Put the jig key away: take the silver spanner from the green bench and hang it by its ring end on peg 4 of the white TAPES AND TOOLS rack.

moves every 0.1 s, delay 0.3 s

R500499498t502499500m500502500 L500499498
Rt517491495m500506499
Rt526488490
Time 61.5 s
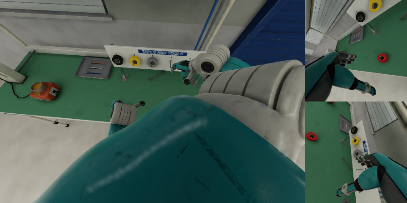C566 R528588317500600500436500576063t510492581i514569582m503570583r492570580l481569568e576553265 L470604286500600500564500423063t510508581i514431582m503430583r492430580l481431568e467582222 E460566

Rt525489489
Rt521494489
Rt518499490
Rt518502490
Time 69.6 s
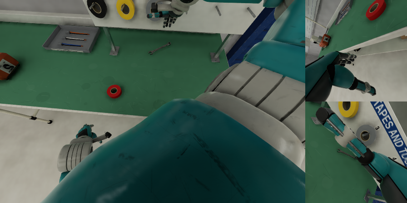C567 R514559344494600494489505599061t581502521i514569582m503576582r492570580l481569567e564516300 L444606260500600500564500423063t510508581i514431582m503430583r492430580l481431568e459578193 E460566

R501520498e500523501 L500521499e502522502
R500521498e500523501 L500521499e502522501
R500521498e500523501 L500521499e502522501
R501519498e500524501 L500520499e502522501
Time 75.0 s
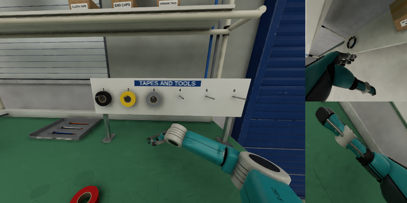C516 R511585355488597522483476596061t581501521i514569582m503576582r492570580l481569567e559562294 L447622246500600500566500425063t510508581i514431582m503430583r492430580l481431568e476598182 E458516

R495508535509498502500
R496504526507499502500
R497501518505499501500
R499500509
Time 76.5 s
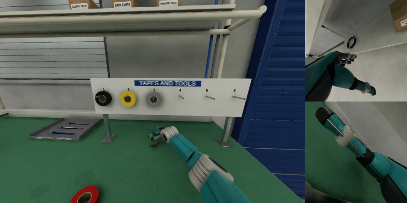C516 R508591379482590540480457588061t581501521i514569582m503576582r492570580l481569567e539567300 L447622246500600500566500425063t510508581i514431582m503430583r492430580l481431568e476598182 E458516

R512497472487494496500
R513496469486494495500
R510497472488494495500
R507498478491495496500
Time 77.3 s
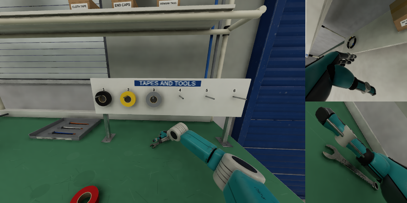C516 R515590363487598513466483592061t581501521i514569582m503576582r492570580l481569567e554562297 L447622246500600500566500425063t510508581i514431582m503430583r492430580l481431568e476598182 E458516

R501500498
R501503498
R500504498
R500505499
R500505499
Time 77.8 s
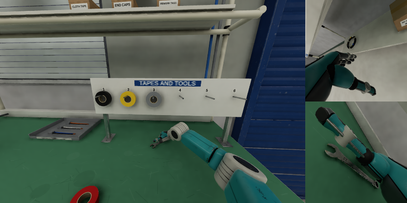C516 R515591363486598512466484592061t581501521i514569582m503576582r492570580l481569567e554563297 L447622246500600500566500425063t510508581i514431582m503430583r492430580l481431568e476598182 E458516

R500505498
R500499498
Rm500498501r500498501
Ri500498501m500497501
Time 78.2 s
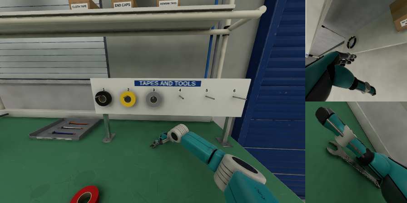C516 R515592364486598513466483592062t581501521i514570582m503577581r492571580l481569567e554563297 L447622246500600500566500425063t510508581i514431582m503430583r492430580l481431568e476598183 E458516

Rm500499501
Rm500499501r500499500
Rm500499501
hold
R502498494499501499500m501498500
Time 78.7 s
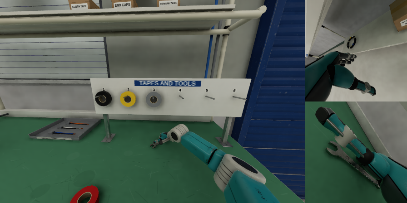C516 R515592363486598513466483592061t581501521i514569582m503576582r492570580l481569567e554563297 L447622246500600500566500425063t510508581i514431582m503430583r492430580l481431568e476598182 E458516

R504497488497501499500m501498499
R507496483495500498500r500501500
R510496478494500497500i500501500m500500499r500501500
R511496474493500497500m499501500
R512496473492500497500m499502500
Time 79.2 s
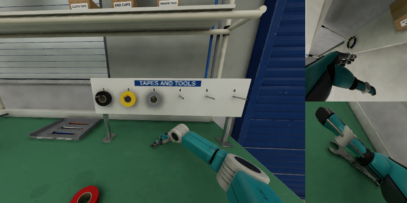C516 R516591360488599510466486593060t581501521i514569582m503574582r492570580l481569567e557561295 L447622246500600500566500425063t510508581i514431582m503430583r492430580l481431568e476598182 E458516

R512496474492500497500
R511496476492500497500
R508497480494500497500
R506497485496500498500
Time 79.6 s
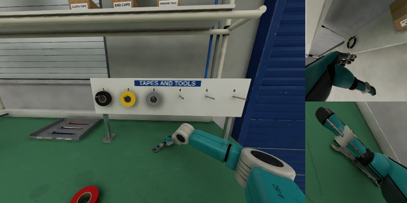C516 R521590350492600499466498594061t581501521i514569582m503575582r492571580l481569567e565550292 L447622246500600500566500425063t510508581i514431582m503430583r492430580l481431568e476598182 E458516

R506494496500499499500
R507490507504498499500m500499501
R514491517507498499500
R522494523508497499500
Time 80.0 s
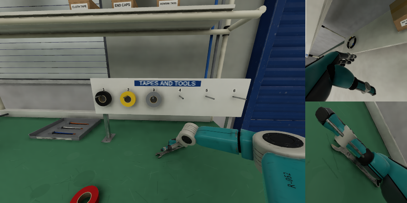C516 R524589343496600492466506594062t581501521i514570582m502576581r492571580l481569567e567539290 L447622246500600500566500425063t510508581i514431582m503430583r492430580l481431568e476598182 E458516

R523498520507498499500
R519500514505499499500
R511500506
hold
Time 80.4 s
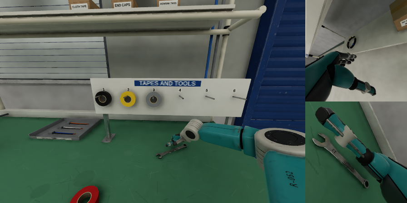C516 R531586352497600501462498593061t581501521i514570582m503575582r492571580l481569567e567540290 L447622246500600500566500425063t510508581i514431582m503430583r492430580l481431568e476598182 E458516

hold
R500499498
Rt498497509i499500500m500497500r500499500
Rt489490528i498500499m500482499r500487501l501496502
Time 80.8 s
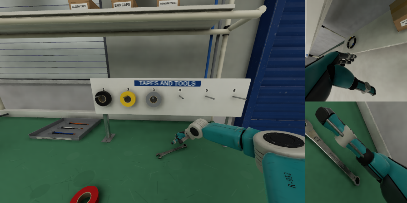C516 R535587355498600504462496592061t581501521i514570582m503575582r492571580l481569567e567541290 L447622246500600500566500425063t510508581i514431582m503430583r492430580l481431568e476598182 E458516

Rt474488544i497500499m501460485r500468493l503479505
Rt455491546i497500498m501459474r501458474l505461494
Rt440499534m501472471r502470466l505461475
Rr502486472l503476469
Rt471504506l503494478
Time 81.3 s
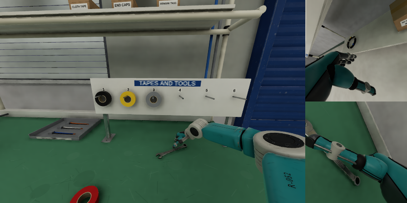C516 R535587355498600504462496592057t566490554i512568583m504546577r492549579l482557571e567541290 L447622246500600500566500425063t510508581i514431582m503430583r492430580l481431568e476598182 E458516

Rm500499496r500499496l502501490
Rt497503499i500498498m500500497r500500497l501501496
R501501500501499500500t499509495i500489492
R501503501500498500500t499512492i500489493
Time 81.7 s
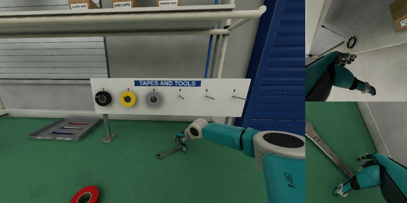C516 R535587355498600504462496592048t512491580i510569580m504529552r494526546l485525542e567541290 L447622246500600500566500425063t510508581i514431582m503430583r492430580l481431568e476598182 E458516

R501503501500497500500t499511493i500489494m500500499
R501503500500497500500t499509496i500490499
Rt501510499i500495500
Rt500505500i500495500
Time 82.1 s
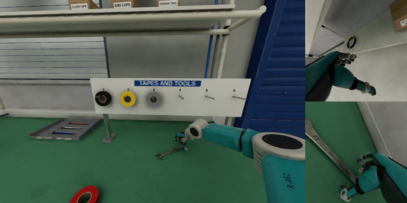C516 R535588356498600504460496592032t510502575i510558574m504529550r494526544l486526539e566544291 L447622246500600500566500425063t510508581i514431582m503430583r492430580l481431568e476598182 E458516

R500499498501500500500t500504500i500497500
hold
Ri500498500
hold
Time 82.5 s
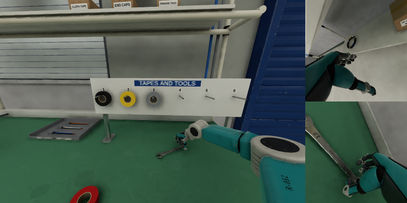C516 R535588356498600504458495591019t510511573i510551573m504529549r494526544l486526539e566544291 L447622246500600500566500425063t510508581i514431582m503430583r492430580l481431568e476598182 E458516

R501500498t501502499i501496499r500500499
R501502497i500500499
R501504497t501501500
R500504498
R500505498499500500500
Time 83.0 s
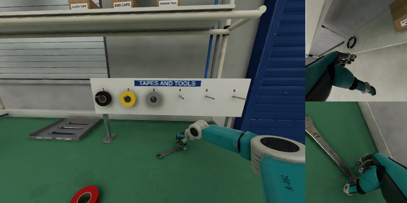C516 R535589356498600505458495591015t510513572i511547573m504529549r494526544l486526539e566544291 L447622246500600500566500425063t510508581i514431582m503430583r492430580l481431568e476598182 E458516

R500505498i500500501
R500505498
R500504498
R501504497
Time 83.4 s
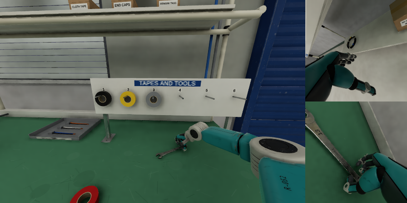C516 R535591356498600504458496591015t511513572i511548572m504529549r494526543l486526539e566546291 L447622246500600500566500425063t510508581i514431582m503430583r492430580l481431568e476598182 E458516

R501506498
R500499499t500500501
hold
hold
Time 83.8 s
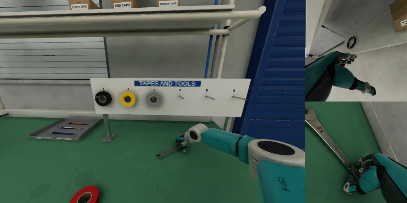C516 R535593356498600504458496591015t511514571i511549573m504529549r494526543l486526539e566547292 L447622246500600500566500425063t510508581i514431582m503430583r492430580l481431568e476598183 E458516

hold
hold
hold
Rt501505500i501495500
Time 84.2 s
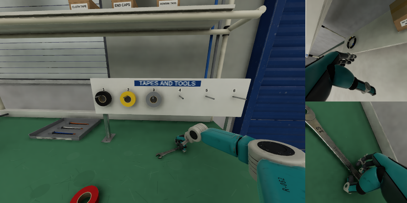C516 R535592356498600503458496591015t511514572i511548573m504529549r494526543l486526539e566547292 L447622246500600500566500425063t510508581i514431582m503430583r492430580l481431568e476598183 E458516

R501500497
R501501497i500495500
R500501498i500495500
Ri500495500
Rt500501500i501495500
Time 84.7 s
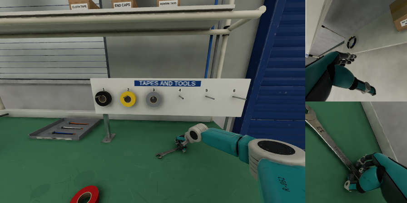C516 R536593356498600504458496591009t511518572i511544573m504529549r494526543l486526539e566547291 L447622246500600500566500425063t510508581i514431582m503430583r492430580l481431568e476598183 E458516

R500502498t499497500i500495500
Ri500495500
Rt500501500i500499500
Rt501505499i501497498m500500499r500501499l500500499
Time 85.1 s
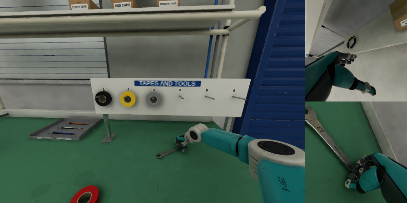C516 R535593356498600504458496591006t511518571i512539572m504528549r494526543l486526539e566547292 L447622246500600500566500425063t510508581i514431582m503430583r492430580l481431568e476598183 E458516

Rt501508499i501497498m500500498r500500498l501500498
Rt501507499i501496498
Ri501495498m500500498r500500498
Rm500500498r500500498l500500498
hold
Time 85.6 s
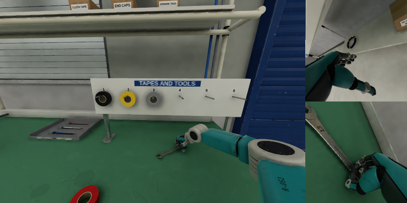C516 R535593356498600503458496591004t511520571i512538572m504528547r494526541l486526537e566547292 L447622246500600500566500425063t510508581i514431582m503430583r492430580l481431568e476598183 E458516

R500499499
R500498498502500498500t501506499i500495498m500500498r500500498l500500498
R499496497504500495500
R499490493505501491500
R499482490506501487500t501506498i501494497m500500498l500501499
R498477489508500483500
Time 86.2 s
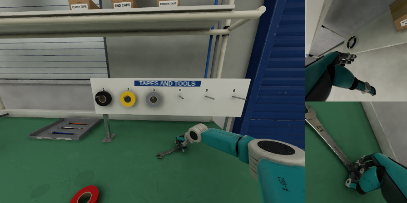C516 R535593356500600505458496591004t512520571i512538572m504529544r494526539l486526535e566545291 L447622246500600500567500425063t510508581i514431582m503430583r492430580l481431568e476598183 E458516

R495474491509499480500
R491473492510498478500
R489472493512496477500e496502504
R489472493513495476500e492495506
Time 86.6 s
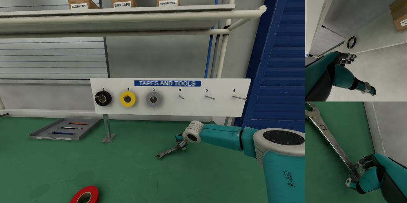C516 R535585353522596515457496590003t512520572i512538572m504529542r494526538l486527534e566537290 L447622246500600500566500425063t510508581i514431582m503430583r492430580l481431568e476598182 E458516

R487474493513493475500
R485477492514491475500
R484479491515490476500
R485479490515489478500
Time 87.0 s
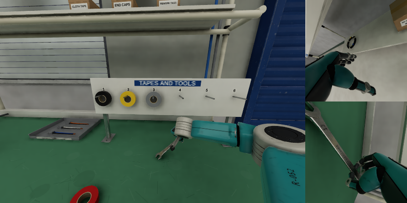C516 R531573351552579533451496587003t512520572i512538572m504529542r494526538l486527534e563534292 L447622246500600500566500425063t510508581i514431582m503430583r492430580l481431568e476598182 E458516

R487478490515487479500
R491477489516485481500
R495477489517484483500
R499477489516482485500e511492487
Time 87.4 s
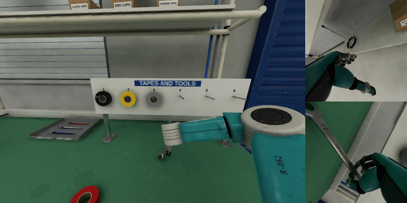C516 R525563349567548557436498577003t512520572i512538572m504529542r494526538l486527534e558526293 L447622246500600500566500425063t510508581i514431582m503430583r492430580l481431568e476598182 E458516

R502477489515481487500e514488481
R505477489515481489500e515486477
R507477490515481491500e514486474
R508478491513482494500
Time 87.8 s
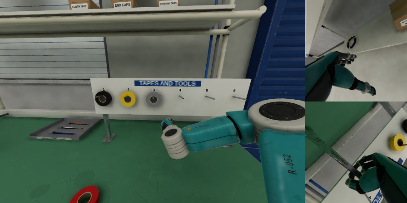C516 R522553345557515581418499558003t512520572i512538572m504529542r494526538l486527534e562522287 L447622246500600500566500425063t510508581i514431582m503430583r492430580l481431568e476598182 E458516

R510479493512482495500
R511480494511483496500
R510482495510484497500
R509484496508485498500
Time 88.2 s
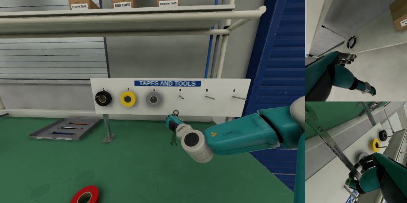C516 R525542342533491594406500533003t512520572i512538572m504529542r494526538l486527534e569517275 L447622246500600500566500425063t510508581i514431582m503430583r492430580l481431568e476598183 E458516

R509486497507487499500
R508488498505490499500
R506491498504493499500
hold
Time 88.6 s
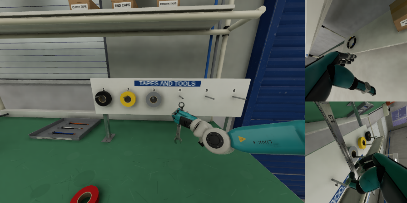C516 R528535341509478597400501510003t512520572i512538572m504529542r494526538l486527534e576521267 L447622246500600500566500425063t510508581i514431582m503430583r492430580l481431568e476598183 E458516

hold
R500498500
R500498504
R501498509
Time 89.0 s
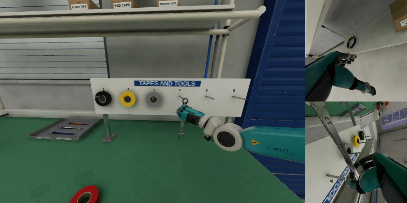C516 R530532341501473596400501502003t512520572i512538572m504529542r494526538l486527534e577524265 L447622246500600500566500425063t510508581i514431582m503430583r492430580l481431568e476598183 E458516

R501498512
R501498513
R501499512
R501499511
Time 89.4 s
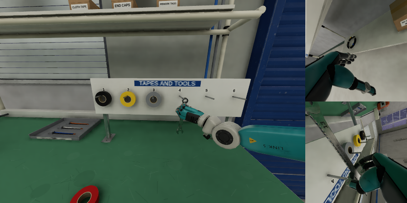C516 R530532344501473596400501502003t512520572i512538572m504529542r494526538l486527534e577526268 L447622246500600500566500425063t510508581i514431582m503430583r492430580l481431568e476598183 E458516

R501500510t499506497m500501499r499501499l500501500
R501500510
R501500512
R501500514
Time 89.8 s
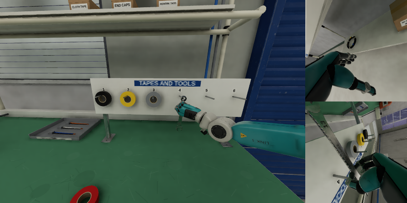C516 R531532350501473596400501502003t512520572i512538572m504529542r494526538l486527534e577529272 L447622246500600500566500425063t510508581i514431582m503430583r492430580l481431568e476598183 E458516

R501500515
R501500514
R500501511
R500501508
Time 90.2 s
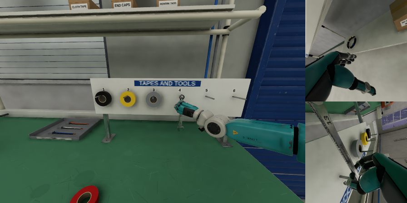C516 R531532356501473596400501502004t511520571i512538572m504530541r493527537l486528534e575532277 L447622246500600500566500425063t510508581i514431582m503430583r492430580l481431568e476598183 E458516

R500501503
R500502500
hold
hold
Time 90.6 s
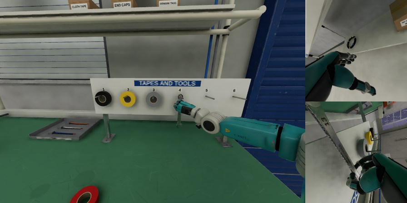C516 R532533361501473596400501502004t511520571i512538572m504530541r493527537l486528534e574534280 L447622246500600500566500425063t510508581i514431582m503430583r492430580l481431568e476598182 E458516

hold
Rt501503499i500497499
Rt499500500i500499500
Rt500498500i500502500
